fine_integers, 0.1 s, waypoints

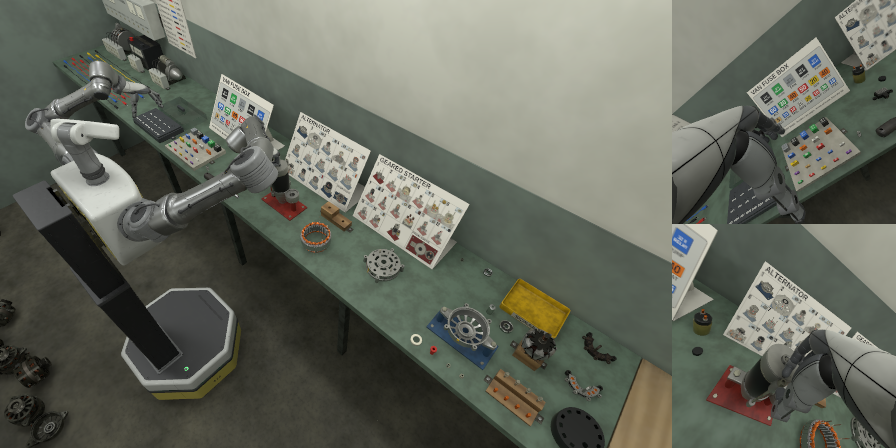R 592 -169 232, 0 0 -100, 99 -11 0, 8, tips 17 33 122, 19 68 124, 7 47 80, -11 43 71. L 432 458 305, 0 0 -100, -100 0 0, 104, tips 9 10 133, 25 -112 135, 6 -113 135, -11 -113 131. Base. Camera -96 -1156 1254, 49 44 -76, 68 -73 2
59195,-16857,23223,23423,20916,-21,801,1679,3316,12245,1854,6794,12364,681,4679,7982,-1063,4332,7142,43173,45757,30508,-22213,22192,-47,10370,877,990,13310,2490,-11247,13484,647,-11255,13531,-1138,-11328,13127,0,0,0

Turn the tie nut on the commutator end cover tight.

59237,-16818,23154,23460,20913,1,39,1779,3816,12245,1854,6294,12364,677,4688,8002,-1063,4331,7151,43149,45715,30530,-22223,22222,4,10370,877,987,13310,2492,-11248,13484,647,-11253,13532,-1140,-11327,13128,-12,-60,-1
